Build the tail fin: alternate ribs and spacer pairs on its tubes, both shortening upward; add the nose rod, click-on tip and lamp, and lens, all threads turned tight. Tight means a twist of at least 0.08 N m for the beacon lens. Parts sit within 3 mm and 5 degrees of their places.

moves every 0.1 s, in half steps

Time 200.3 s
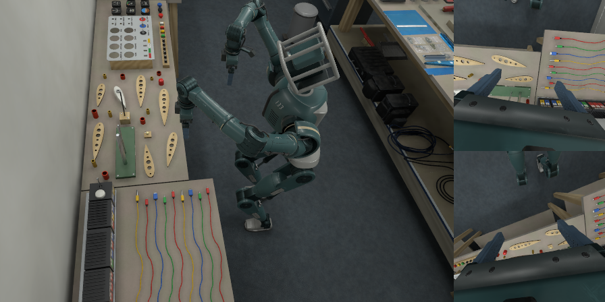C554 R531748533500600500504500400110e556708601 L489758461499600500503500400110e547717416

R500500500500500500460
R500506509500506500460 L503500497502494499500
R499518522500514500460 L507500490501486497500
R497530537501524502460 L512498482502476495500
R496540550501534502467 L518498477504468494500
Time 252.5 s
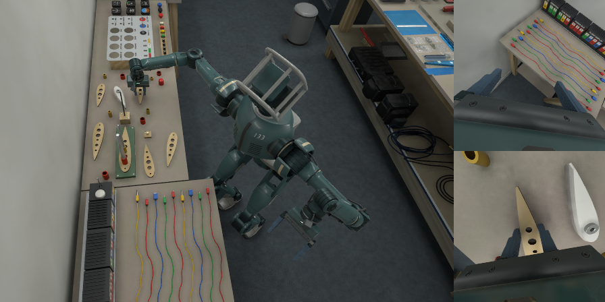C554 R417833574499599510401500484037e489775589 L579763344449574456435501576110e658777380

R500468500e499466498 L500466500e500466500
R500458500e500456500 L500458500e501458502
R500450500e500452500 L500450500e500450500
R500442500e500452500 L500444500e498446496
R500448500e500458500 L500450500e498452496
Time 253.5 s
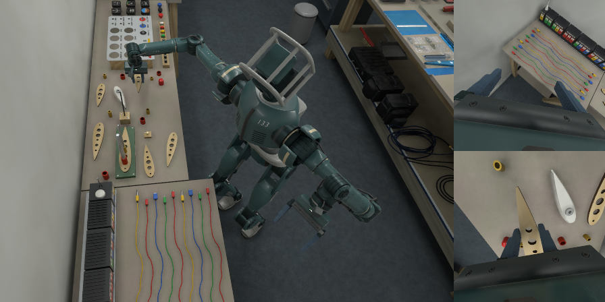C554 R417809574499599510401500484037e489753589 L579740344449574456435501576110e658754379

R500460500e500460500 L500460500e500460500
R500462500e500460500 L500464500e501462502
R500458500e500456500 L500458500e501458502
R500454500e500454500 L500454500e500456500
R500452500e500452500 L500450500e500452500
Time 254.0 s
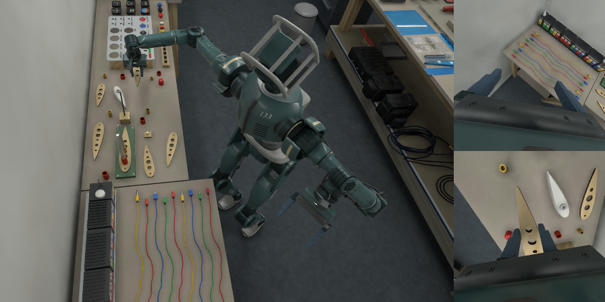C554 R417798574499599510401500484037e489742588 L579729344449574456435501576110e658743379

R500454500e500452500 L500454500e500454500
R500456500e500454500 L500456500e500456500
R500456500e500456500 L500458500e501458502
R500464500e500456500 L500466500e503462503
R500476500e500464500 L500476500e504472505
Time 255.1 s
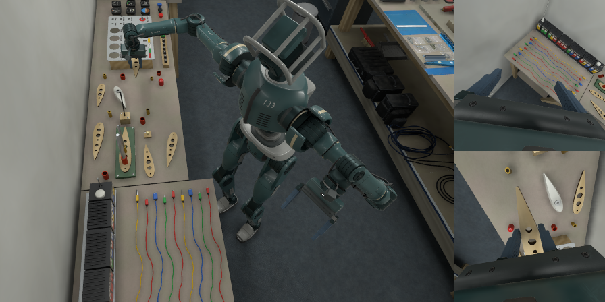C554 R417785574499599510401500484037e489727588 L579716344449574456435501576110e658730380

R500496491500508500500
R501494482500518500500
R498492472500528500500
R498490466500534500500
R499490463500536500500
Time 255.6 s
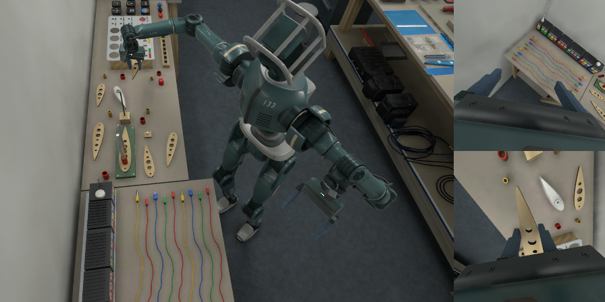C554 R417783569501599510400500502037e487726587 L579715344449574455435501576110e658729380

R499490463500538500500
R499490463500538500500
R499490463500538500500
R499490463500538500500
R499488463500536500500
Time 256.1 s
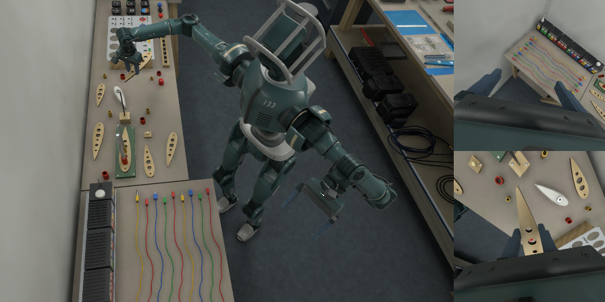C554 R416781559504599510407500537037e482725584 L579715344449574455435501576110e658729380

R499488463500536500500
R499490463500538500500
R499490463500540500500
R498490461499538498500
R499490463499536498500
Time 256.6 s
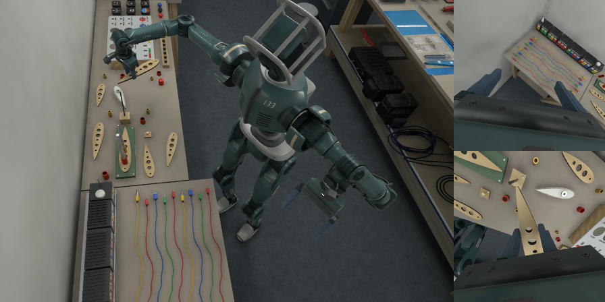C554 R416778549507599508425500567037e478723580 L579715344449574455435501576110e658729380

R498490461500538500500
R499490463500538500500
R499490463500538500500
R499490463500538500500
R498490461500538500500
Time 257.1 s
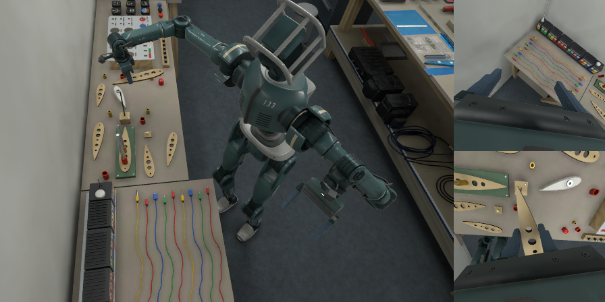C554 R415775539510599505453500588037e473722575 L579715344449574455435501576110e658729380

R498490461500538500500
R498490461500538500500
R497490464500538500500e487488482
R497490464500538500500
R498490461500538500500
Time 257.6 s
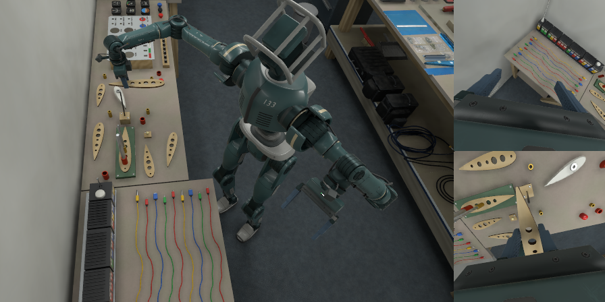C554 R415773529511599501487500599037e470720571 L579715344449574455435501576110e658729380

R498492461500538500500
R498490461500538500500
R498490461499538498500
R498490461499538498500
R496490462500538500500
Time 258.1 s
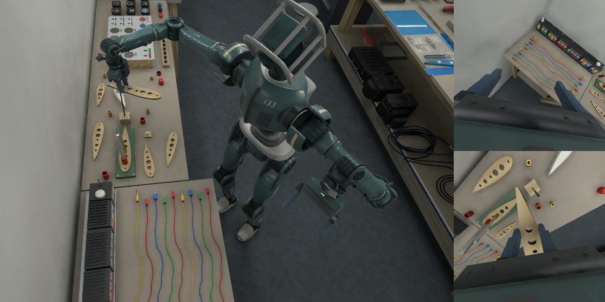C554 R414770519511599498522500598037e466719566 L579715344449574455435501576110e658729380

R497492464500536500500e490490483
R499494463500536500500e490490483
R497498464500538500500e490492483
R498502466500538500500
R499506468500538500500
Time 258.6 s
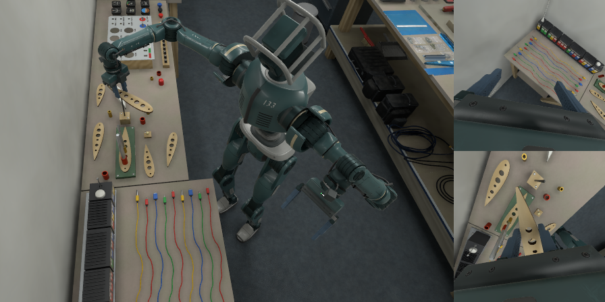C554 R413769509509599494554500584037e464717562 L579715344449574456435501576110e658729380

R499510468500538500500
R497512469500538500500
R497512469500538500500
R497512469500538500500
R497512469500538500500
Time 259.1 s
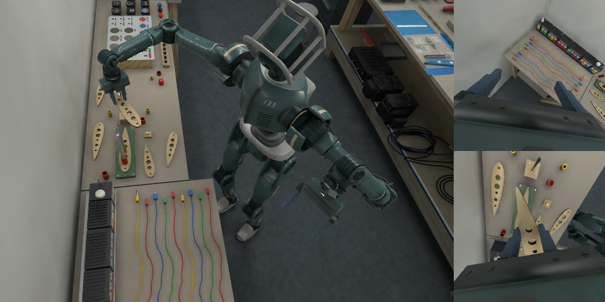C554 R413772500507599492580499560037e461717558 L579715344449574455435501576110e658729380

R497512469500538500500
R497512469500538500500
R497512469500536500500
R498510470498536501500
R498508477498530501500
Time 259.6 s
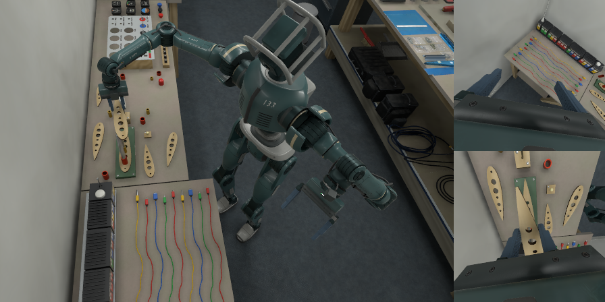C554 R412776492503599490596500529037e459718553 L579715344449574455435501576110e658729380

R499506483500520500500
R500504489500510500500
hold
hold
hold
hold
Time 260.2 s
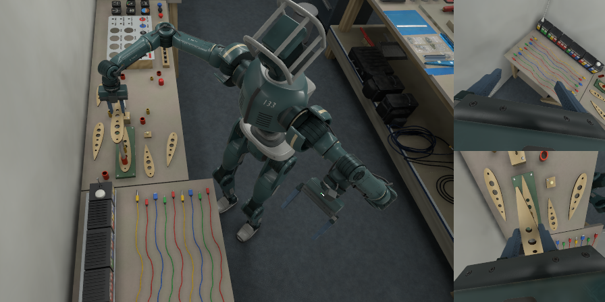C554 R412777490502599490598500520037e459718552 L579715344449574455435501576110e658729380

R501506502502500499500
R499514503
R498518501503500501500e498498495
R500516500e498496496
R499514498
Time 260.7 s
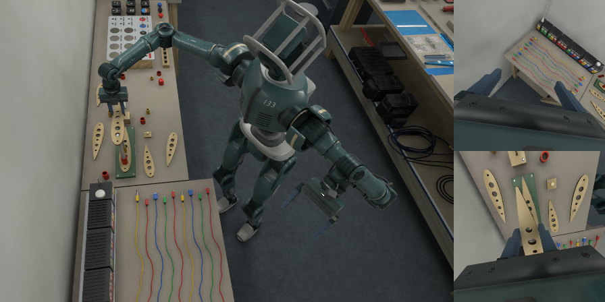C554 R412780490502600492598500520037e458718551 L579715344449574455435501576110e658729380

R500516500
R500514500
R500514500
hold
hold
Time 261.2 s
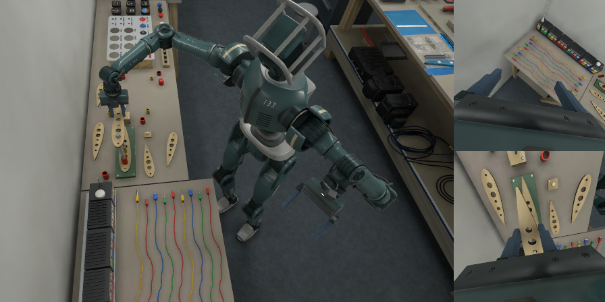C554 R412783490502600492598500520037e458719551 L579715344449574456435501576110e658729380

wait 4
R501498502
hold
hold
R500500500
hold
R500508500e500506500 L502506499e500508500
R500520500e500518500 L502518499e500520500
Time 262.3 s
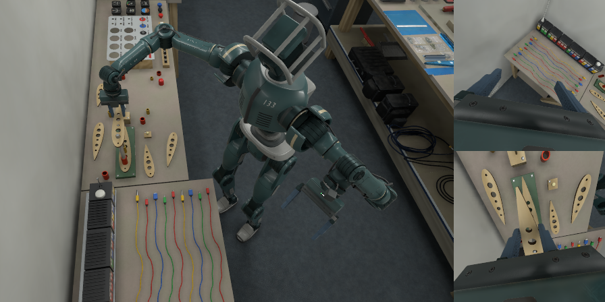C554 R411784490502600491598500520037e458719551 L579716344449574455435501576110e658730380

R500532500e500532500 L500532500e500534500
R500542500e500538500 L498544501e503540503
R500548500e500540500 L500548500e503544503
R500546500e500544500 L500548500e501546502
R500538500e500540500 L500540500e500540500
